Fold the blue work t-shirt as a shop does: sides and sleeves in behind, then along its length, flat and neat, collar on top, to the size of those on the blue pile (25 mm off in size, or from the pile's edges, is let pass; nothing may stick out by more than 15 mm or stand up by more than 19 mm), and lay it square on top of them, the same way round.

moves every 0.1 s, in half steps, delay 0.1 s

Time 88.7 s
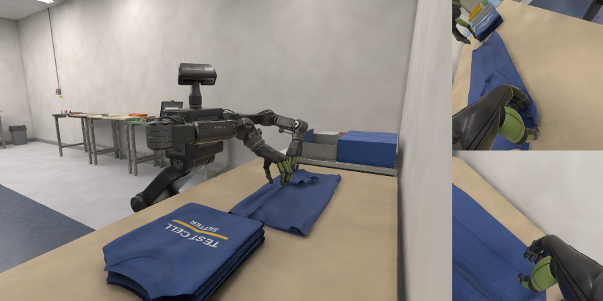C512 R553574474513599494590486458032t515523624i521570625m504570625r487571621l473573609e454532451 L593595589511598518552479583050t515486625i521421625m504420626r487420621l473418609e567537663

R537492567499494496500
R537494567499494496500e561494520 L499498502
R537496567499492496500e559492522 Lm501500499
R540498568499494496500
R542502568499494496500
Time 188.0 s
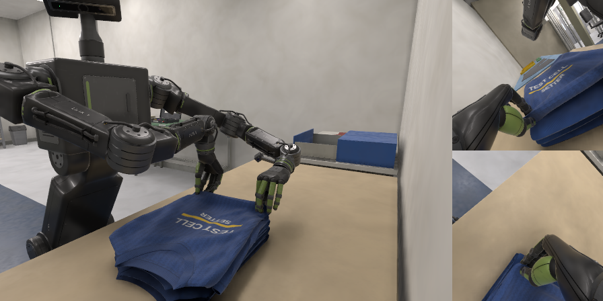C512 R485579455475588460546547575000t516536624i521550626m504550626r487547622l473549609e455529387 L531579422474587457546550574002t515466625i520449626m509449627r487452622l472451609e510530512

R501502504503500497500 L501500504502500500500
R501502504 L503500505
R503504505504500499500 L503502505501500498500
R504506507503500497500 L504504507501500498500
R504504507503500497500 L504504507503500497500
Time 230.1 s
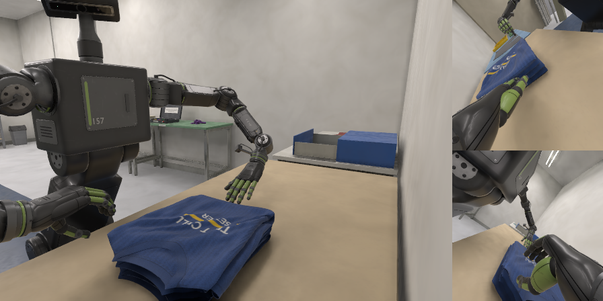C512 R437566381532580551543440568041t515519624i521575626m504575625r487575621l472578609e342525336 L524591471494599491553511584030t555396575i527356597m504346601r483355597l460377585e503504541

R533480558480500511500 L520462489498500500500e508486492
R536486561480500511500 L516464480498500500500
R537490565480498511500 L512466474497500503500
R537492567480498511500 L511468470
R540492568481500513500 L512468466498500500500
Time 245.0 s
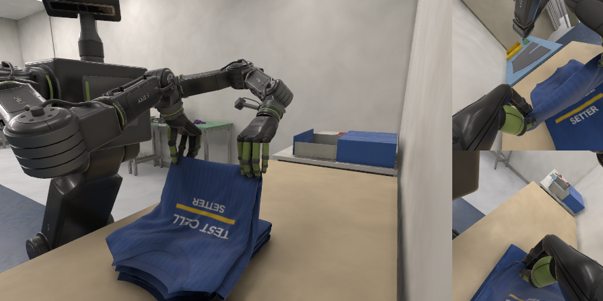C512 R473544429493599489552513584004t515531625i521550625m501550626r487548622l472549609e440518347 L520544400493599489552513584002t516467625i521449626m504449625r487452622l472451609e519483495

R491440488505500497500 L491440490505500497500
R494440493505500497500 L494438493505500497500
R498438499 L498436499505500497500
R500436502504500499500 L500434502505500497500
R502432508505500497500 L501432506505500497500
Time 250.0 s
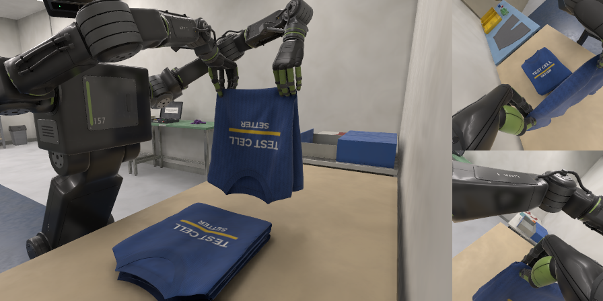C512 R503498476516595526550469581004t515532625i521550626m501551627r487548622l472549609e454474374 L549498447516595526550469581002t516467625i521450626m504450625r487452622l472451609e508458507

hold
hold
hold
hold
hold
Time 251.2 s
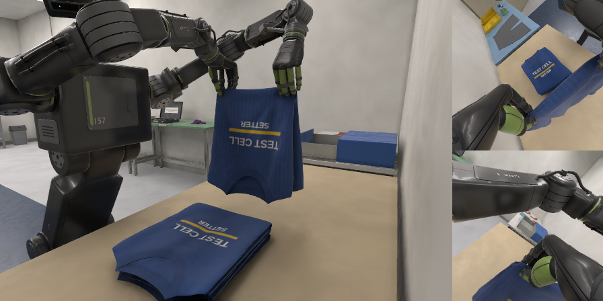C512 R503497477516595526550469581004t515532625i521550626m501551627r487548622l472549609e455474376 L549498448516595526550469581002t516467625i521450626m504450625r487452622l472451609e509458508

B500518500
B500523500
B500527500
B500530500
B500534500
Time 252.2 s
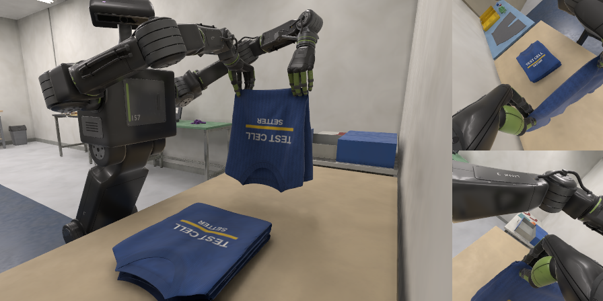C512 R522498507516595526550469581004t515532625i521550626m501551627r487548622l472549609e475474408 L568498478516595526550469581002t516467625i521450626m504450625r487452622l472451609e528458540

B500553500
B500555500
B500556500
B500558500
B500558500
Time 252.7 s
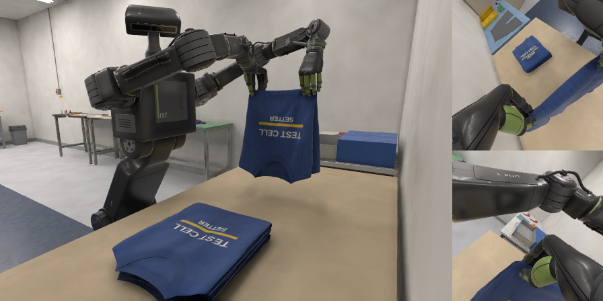C512 R538498532516595526550469581004t515532625i521550626m501551627r487548622l472549609e491474434 L584498504516595526550469581002t516467625i521450626m504450625r487452622l472451609e544458565

B500559500
B500560500
B500559500
B499559500
B499558500
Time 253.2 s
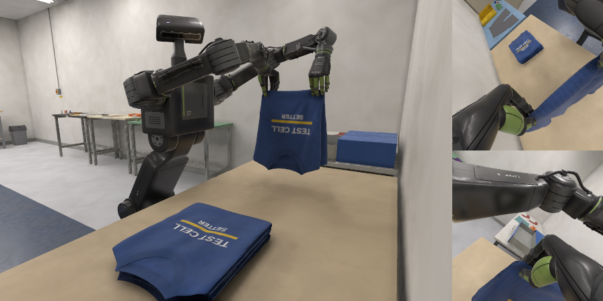C512 R553498558516595526550469581004t515532625i521550626m501551627r487548622l472549609e505474456 L599498529516595526550469581002t516467625i521450626m504450625r487452622l472451609e558458588

B500557500
B500555500
B500553500
B500552500
B500549499
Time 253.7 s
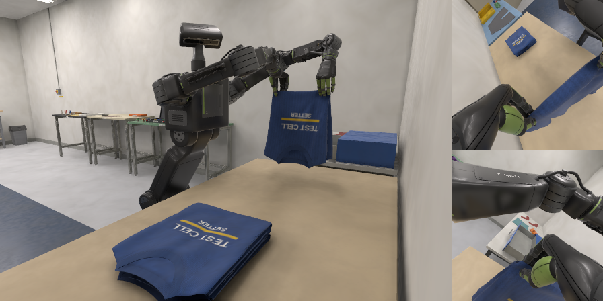C512 R571498586516595526550469581004t515532625i521550626m501551627r487548622l472549609e524474487 L617498558516595526550469581002t516467625i521450626m504450625r487452622l472451609e577458619

B500545499
B500543500
B500539501
B500535500
B500532500
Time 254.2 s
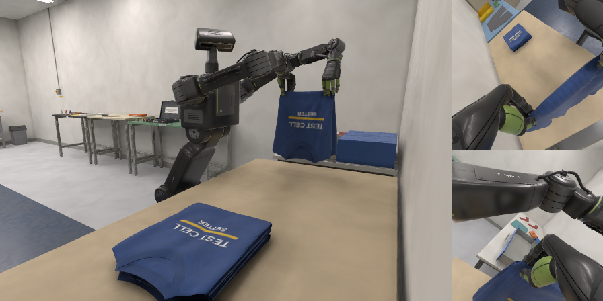C512 R582498605516595526551470581004t515532625i521550626m501551627r487548622l472549609e534474503 L628498576516595526550469581002t516467625i521450626m504450625r487452622l472451609e587458635

B500528500
B500523500
B500519500
B500515500
B500510500
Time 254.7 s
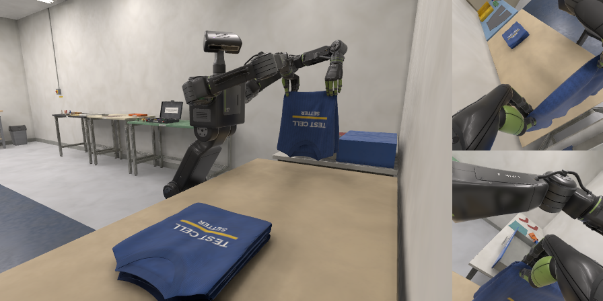C512 R591498618516595526550470581004t515532625i521550626m501551627r487548622l472549609e542474516 L637498589516595526550469581002t516467625i521450626m504450625r487452622l472451609e596458649

B500505500
hold
hold
hold
hold
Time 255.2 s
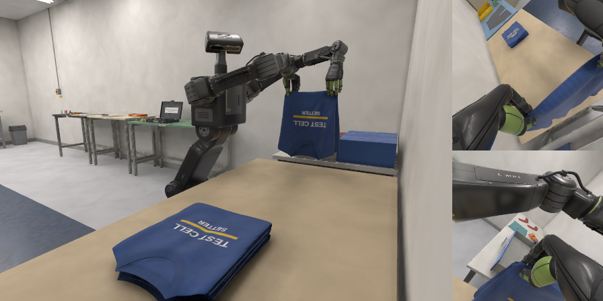C512 R591498619516595526551469581004t515532625i521550626m501551627r487548622l472549609e543474517 L637498591516595526550469581002t516467625i521450626m504450625r487452622l472451609e596458650

R497498503
hold
hold
hold
hold
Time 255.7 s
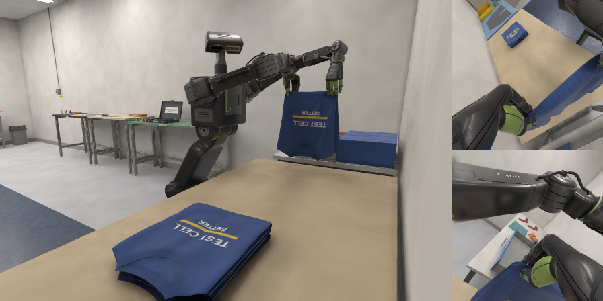C512 R591498620516595526550470581004t515532625i521550626m501551627r487548622l472549609e543474518 L638498591516595526550469581002t516467625i521450626m504450625r487452622l472451609e596458650

R496498499 L496498499
hold
R496500501
R496508499e500514502 L496508501e501514498
R496524499e500530502 L496524499e501530498
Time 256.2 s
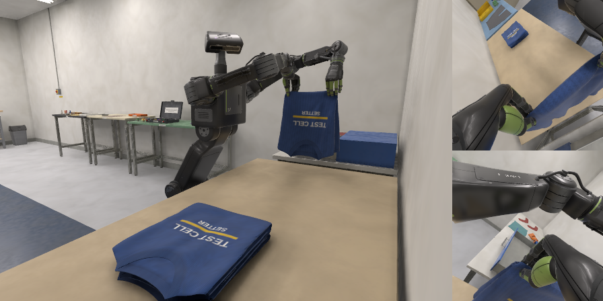C512 R591498620516595526551469581004t515532625i521550626m501551627r487548622l472549609e543475518 L638498591516595526550469581002t516467625i521450626m504450625r487452622l472451609e596459650

R498540499e502544501 L496538499e501542498
R498546499e502548501 L498544499e501544498
R496544499e502546501 L498544499e501546498
R496534499e500542502 L496534499e501542496
R498518499e501528504 L496518499e501530496
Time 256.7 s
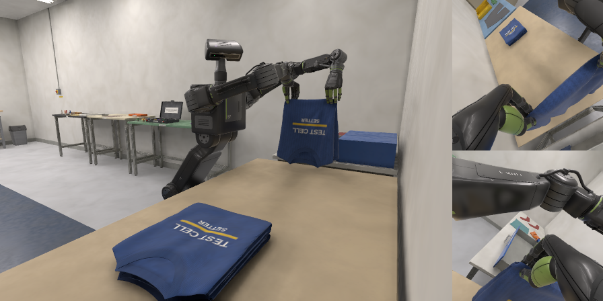C512 R591510620516595526551470581004t515532625i521550626m501551627r487548622l472549609e543486518 L638510591516595526550469581002t516467625i521450626m504450625r487452622l472451609e596471650

Le501512496
R496496499
hold
hold
hold
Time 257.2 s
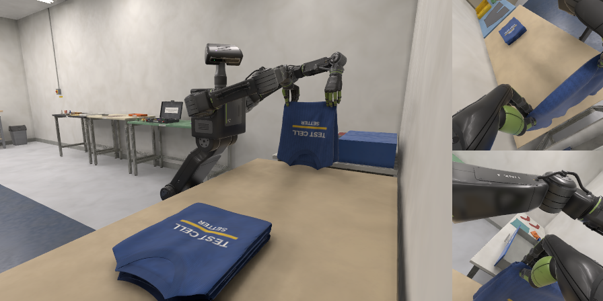C512 R591511620516595526550469581004t515532625i521550626m501551627r487548622l472549609e543487518 L637511591516595526550469581002t516467625i521450626m504450625r487452622l472451609e596472650

hold
hold
hold
hold
hold
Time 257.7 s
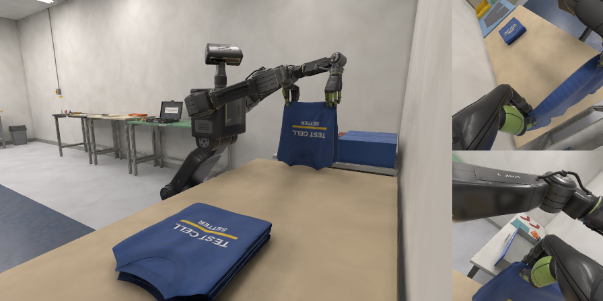C512 R591511620516595526551469581004t515532625i521550626m501551627r487548622l472549609e543488518 L637512591516595526550469581002t516467625i521450626m504450625r487452622l472451609e596472650

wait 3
R496498499 L496498499
R492502494 L492502494
R488508484e492492484 L488508486
R484516475e485486475 L484514477
R478520470e488504468 L478518470
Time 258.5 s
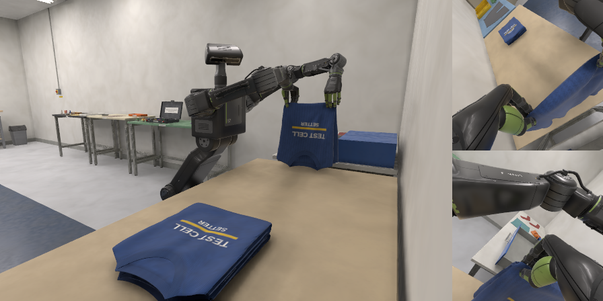C512 R590514617516595526551469581004t515532625i521550626m501551627r487548622l472549609e541486514 L636514588516595526550469581002t516467625i521450626m504450625r487452622l472451609e597472649

R475526465 L475526465
R471532460502500500500 L474532461
R471536460 L473534459501500498500
R471538460502500500500 L471536460
R472540462 L472538462502500500500
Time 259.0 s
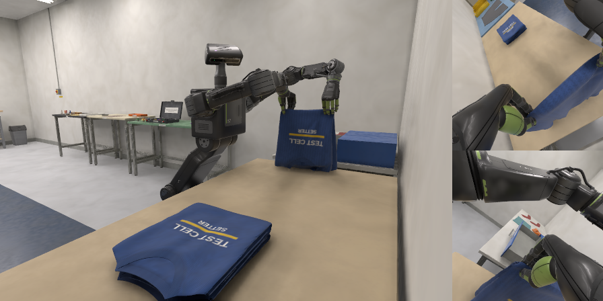C512 R583523606517595527550468580004t515532625i521550626m501551627r487548622l472549609e536491502 L629523578517595527550468580002t516467625i521450626m504450625r487452622l472451609e598474646

R472540464501500498500 L474538463502500500500
R474540463 L474540463501500498500
R474542463502500500500 L472542464
R472542464502500500500 L474542463501500498500
R472542464502500500500 L475540465
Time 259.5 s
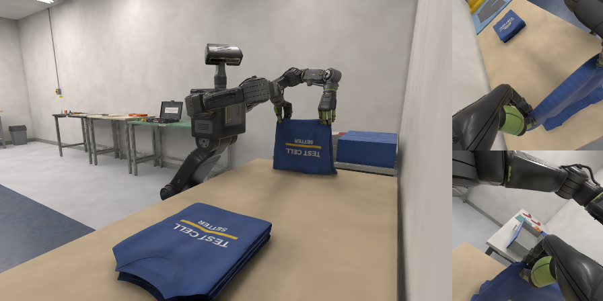C512 R577535596518594529550466580004t515532625i521550626m501551627r487548622l472549609e530499491 L623535568518594529549466580002t516467625i521450626m504450625r487452622l472451609e600476639

R474542463504500499500 L475542465502500500500e504504466
R475542465 L474542463
R474542463501500498500 L474542463501500498500
R474544463501500498500 L474544463503500497500
R473542466e463526466 L474542463
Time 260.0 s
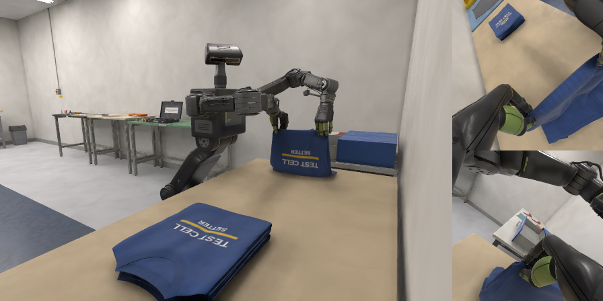C512 R571547586520593531550464579004t515532625i521550626m501551627r487548622l472549609e522510481 L617547558519593531549463579002t516467625i521450626m504450625r487452622l472451609e600478630

R472540464502500500500 L474540463
R474540463 L474538463501500498500
R474540463502500500500 L474540463
R474538463 L474540463
R474540463 L474540463
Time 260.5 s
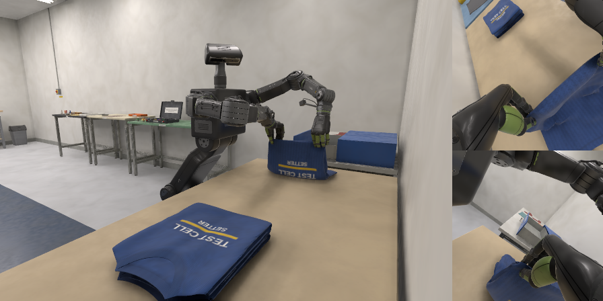C512 R564559576520592532549462578004t515532625i521550626m501551627r487548622l472549609e510517473 L610559547520592533549462578002t516467625i521450626m504450625r487452622l472451609e601482619

R473540466502500500500 L474538463
R475540465 L475538465502500500500
R475540465 L475538465
R475538465 L476538463500502498500e499538463
R475538465501500498500 L476540463e504554468
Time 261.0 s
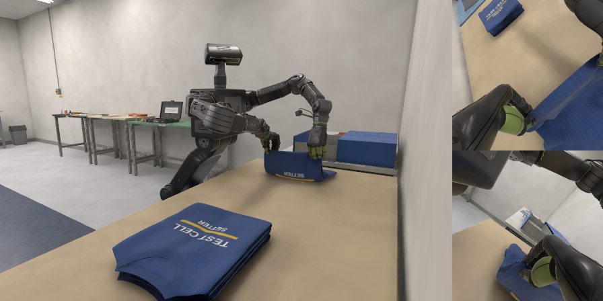C512 R558569566520592533549461578004t515532625i521550626m501551627r487548622l472549609e499520469 L604569538520592534549461578002t516467625i521450626m504450625r487452622l472451609e599486609

R477538465 L475540465e500550467
R477540465 L477538465501500498500e490538461
R477540465 L475538465e485532456
R478536468e471500493 L478536468e486530460
R481534472500502500500e447548493 L481534472e485526463
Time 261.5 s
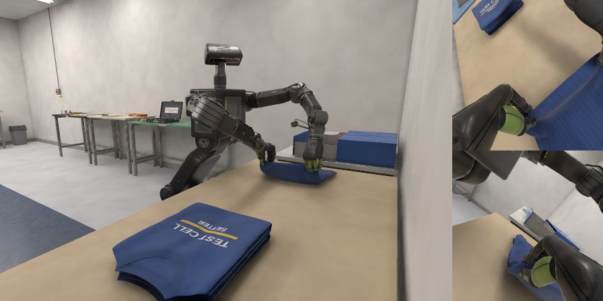C512 R551582555521592534549460578004t515532625i521550626m501551627r487548622l472549609e488517465 L597582526522591534549459577002t516467625i521450626m504450625r487452622l472451609e597500597

R479536472e435564496 L481536472r500501500e485532463
R476538471e434558500 L478538468e480536462
R478538470500498498500e441548504 L478536470500500500500e479542464
R481534474e454534505 L481532474e483542473
R487526481 L487526481e489540482
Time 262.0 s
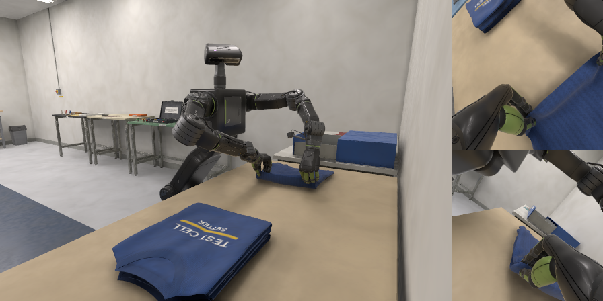C512 R546591547521591535548459577004t515532625i521550626m501551627r487548622l472549609e474529465 L592591518521591535549459577002t516467625i521450626m504450625r487452622l472451609e593507589

R491518488e486508503 L490520486e490532486
R494512493e484510502 L494512493e494520491
R495504497
hold
hold
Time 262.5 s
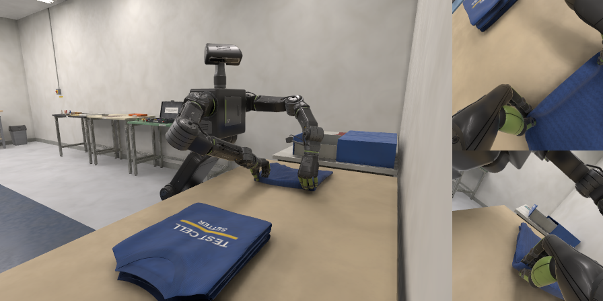C512 R544595544522591535548459578004t515532625i521550626m501551627r487548622l472549609e469533466 L590595515522591535549459577002t516467625i521450626m504450625r487452622l472451609e591514586

L499498502
hold
hold
L501498504
L501498506
hold
hold
L500498502
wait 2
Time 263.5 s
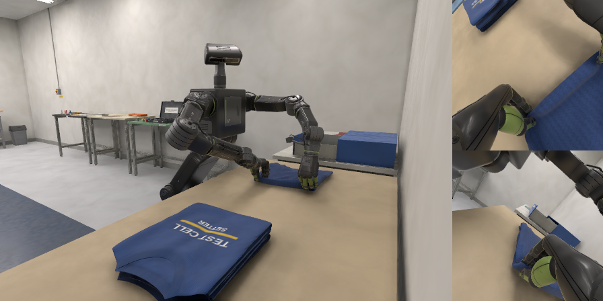C512 R544595544522591535548459578004t515532625i521550626m501551627r487548622l472549609e469532466 L591595516522591535549459577002t516467625i521450626m504450625r487452622l472451609e591514586

Rt504533486i498483492m503491495r500501500l499502500 Lt503467486i498517492m500507496r500498500l499498500
Rt502517494i499498498m502501498r499509501l498509501 Lt501484494i499501499m500496499r500489501l498491501
Rt500497499i500515500m502516499r500518501l499521501 Lt499504499i500485501m500487500r499477502l499479501
Rt500489500i500520500m501517500r500518500l501522500 Lt499513499i500481500m500483500r500479500l501478500
Rt500485500i500519499m502514498r501511499 Lt499516500i500482499m500486499
R501498504t500489500i500511499m501510499r501508499l501507499 Lm500489500r501494498
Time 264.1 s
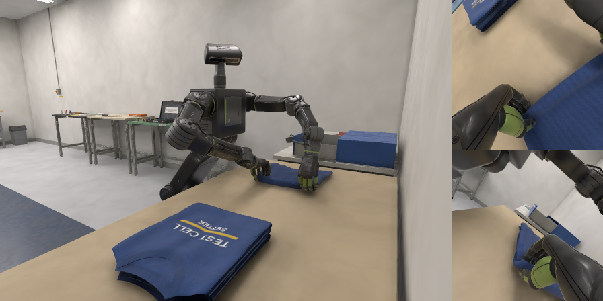C512 R544595544521591535548459578025t515527624i521567626m503567626r487567623l472570610e469533466 L591595516522591535549459577024t515473624i521434626m504435625r487431623l472430610e591514586

Rt500496500i500503499m501505499l501503499 Lt500503500i500496499l501497499
Rt500501500m500502500 Lm500498501
Rt500501500l500501500 Li500501500
hold
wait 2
R499496502 L499498502
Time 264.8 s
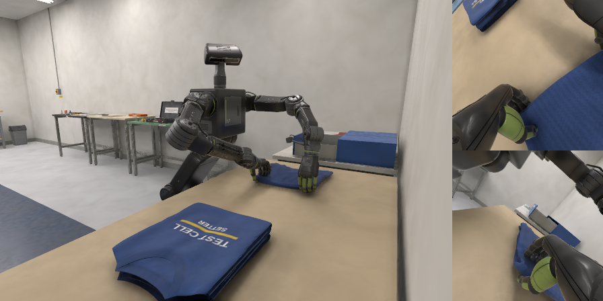C512 R544595544521591535548459578037t515521624i521573625m504573625r488572622l472575609e469533466 L591595516522591535549459577036t515479624i521427625m504428626r487427621l473425609e591514586

R498494499 L498496499
R497494497 L495494497e498510499
R495494497 L495492497e500516498
R496494499 L498492499e498510500
R495492497 L498492499e498506499
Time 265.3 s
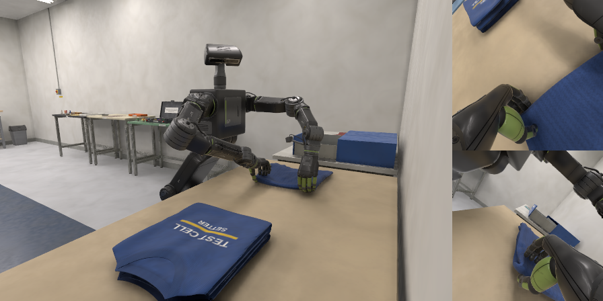C512 R543594543522591535548459578037t515521624i521573625m504573625r488572622l472575609e467532466 L590594515521591535549459577036t515479624i521428625m504428626r487427621l473425609e591516586

R497494497 L498492499e498506500
R495496497 L496496499e498512499
R497486497 L497486497498500500500e500510500
R498476499498500500500 L495478497496500501500e504508509
R498464500497500503500 L496464499493500504500e511500512
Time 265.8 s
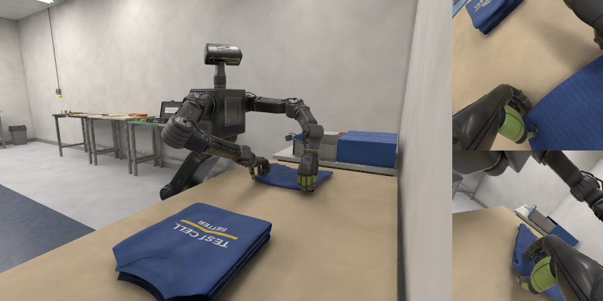C512 R542591541521592534548460578037t515521624i521573625m504573625r488572622l472575609e465530465 L589592513521592534549460578036t515479624i521428625m504428626r487427621l473425609e592517587

R498454500495500503500 L498452500491500506500
R500450508493500504500 L504448509489500507500
R509444518493500504500 L511442520485500508500
R517446535493500506500 L521446536486500510500
R523448552491500506500e578454499 L533448550486500510500
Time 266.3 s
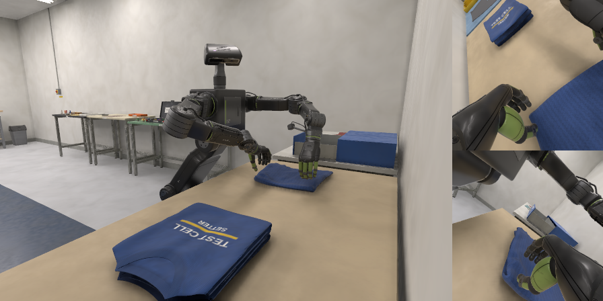C512 R544578544518594528550466580037t515521624i521573625m504573625r488572622l472575609e470520463 L591578516515596523551473581036t515479624i521428625m504428626r487427621l473425609e599512598

R531452565491500506500e598452504 L540452562486500510500
R535456574493500506500e604466513 L547456573485500508500
R536464578493500506500 L548464579486500510500
R538470579491500506500 L550468578486498510500
R538480577491500506500 L548480577488500509500
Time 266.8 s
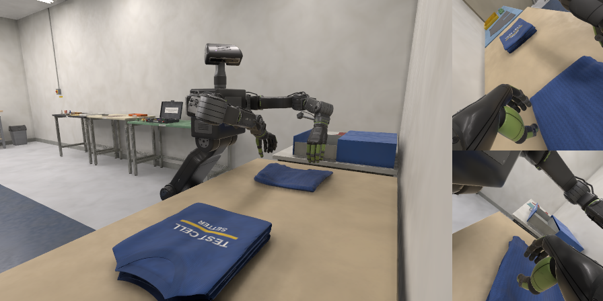C512 R554567563513597520551476583037t515521624i521573625m504573625r488572622l472575609e499512468 L604567535506599509552489584036t515479624i521428625m504428626r487427621l473425609e608511624

R534488572493500504500 L547488571488500509500
R531494568493500504500 L544494567488500509500
R531496565491502504500 L541500564487500507500
R531500565491502504500 L543500564487500507500
R532500564493500504500e570490565 L541500566490500509500
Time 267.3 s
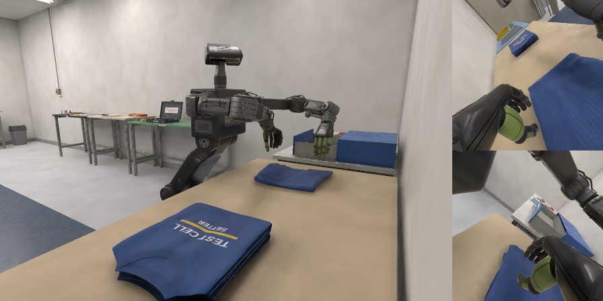C512 R563566582508599512553485584037t515521624i521573625m504573625r488572622l472575609e524513483 L617566553499600496553504585036t515479624i521428625m504428626r487427621l473425609e608516644

R533502566493500504500 L541502566490500509500
R533504566491500504500 L543504566487500507500
R532506564493500504500 L543508564487500507500
R532508564493500504500 L543510566487500507500
R530510563493500504500 L540510560489500507500
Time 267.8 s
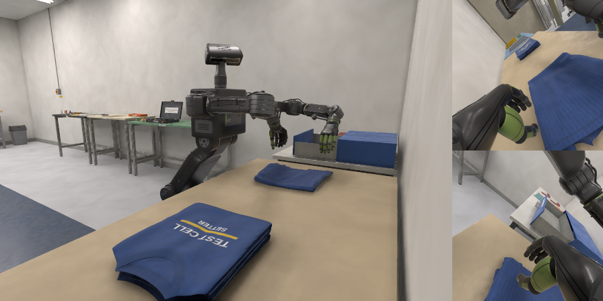C512 R573568600503600505553495585037t515521624i521573625m504573625r488572622l472575609e540511503 L629568571491598484552518583036t515479624i521428625m504428626r487427621l473425609e605521657

R526510555493500504500e530538563 L536510553491500506500
R521510544e521552552 L527510543493500506500
R514508530498500500500e512546538 L520508530495500503500
R507504519e506530525 L511504518
Re503512514 L503498505500500500500
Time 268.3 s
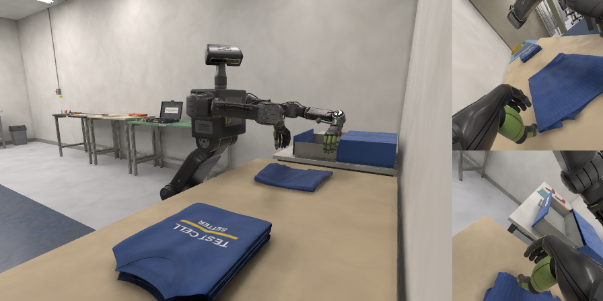C512 R579570611500600501553500585037t515521624i521573625m504573625r488572622l472575609e545519515 L637571581487597478551526582036t515479624i521428625m504428626r487427621l473425609e604524660

R498502499498500499500
L496496499
R496496501500500500500
R496500501 L498500499
R496506499 L497506497502500500500
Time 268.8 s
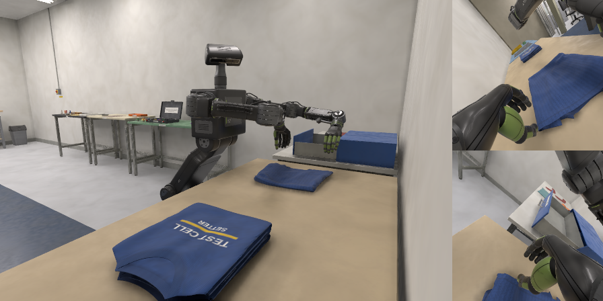C512 R579571611500600500553500585037t515521624i521573625m504573625r488572622l472575609e546520516 L637571582486597478551526582036t515479624i521428625m504428626r487427621l473425609e604524659

R495514497498500500500e499516504 L496512493503500497500
R495518495497500503500e500520508 L496518491503500497500
R493524496495500503500e498530509 L495524489505500497500
R493530496495500503500e494546508 L495530487507500496500
R493532498495498503500e493550512 L495532487507500494500
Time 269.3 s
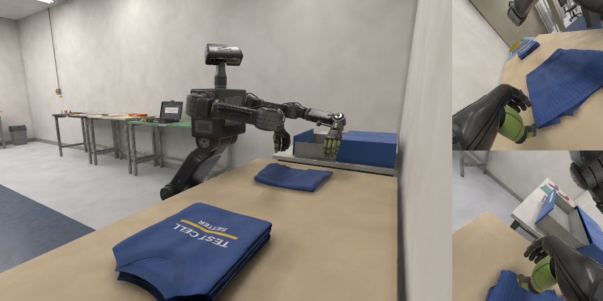C512 R578577610497600496553505585037t515521624i521573625m504573625r488572622l472575609e545528517 L637578579489598482552521583036t515479624i521428625m504428626r487427621l473425609e605525657

R493536496493498504500e495540514 L495536487507500494500
R493536496493500504500e495532514 L495534489507500494500
R493534498492500502500e493536514 L494532491507500494500
R495534497494500501500e491538513 L494532493505500497500
R495536497e487540507 L495536495504500499500
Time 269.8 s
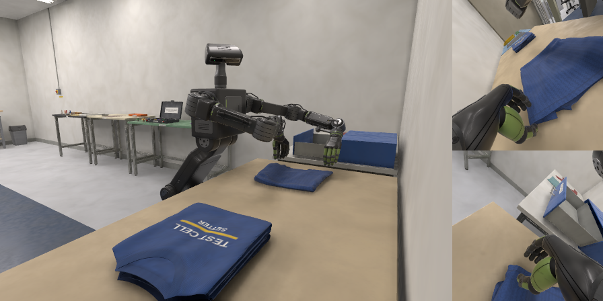C512 R577588609494599490552512584037t515521624i521573625m504573625r488572622l472575609e543538521 L636588577493599489553513584036t515479624i521428625m504428626r487427621l473425609e605528653

R495532497e486536503 L495532495
R495528495e486532503 L495528497
R495522497e490524502 L496520499
R498516499e495514503 L498514499
R498510499500500500500 L498508499
